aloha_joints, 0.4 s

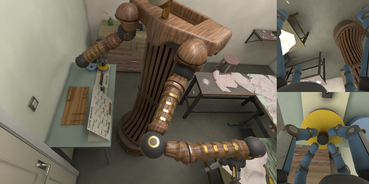R joints 35 52 112 103 -48 -81 -65, 11 -707 108, -1 0 -100, 11 -99 0, 40, tips 0 -30 179, 30 0 179, 0 30 179, -30 0 179. L joints 14 83 87 125 -86 -97 21, 218 689 474, 0 0 -100, 94 -34 0, 195, tips 0 110 179, 110 0 179, 0 -110 179, -110 0 179. Torso joints 629. Base. Camera 734 451 1339, -48 -38 -79, -71 70 10
[0.253, 1.441, 1.517, 2.190, -1.494, -1.691, 0.358, 1.00, 0.000, 0.110, 0.179, 0.110, 0.000, 0.179, 0.000, -0.110, 0.179, -0.110, 0.000, 0.179, 0.618, 0.916, 1.952, 1.790, -0.845, -1.413, -1.141, 0.20, 0.000, -0.030, 0.179, 0.030, 0.000, 0.179, 0.000, 0.030, 0.179, -0.030, 0.000, 0.179, 0.629, 0.000, 0.000, 0.000]

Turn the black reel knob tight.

[0.253, 1.441, 1.517, 2.189, -1.494, -1.692, 0.358, 1.00, 0.000, 0.110, 0.179, 0.110, 0.000, 0.179, 0.000, -0.110, 0.179, -0.110, 0.000, 0.179, 0.521, 0.703, 1.827, 1.789, -0.677, -1.576, -1.851, 0.21, 0.000, -0.029, 0.179, 0.031, 0.000, 0.179, 0.000, 0.031, 0.179, -0.030, 0.000, 0.179, 0.629, 0.000, 0.000, 0.000]
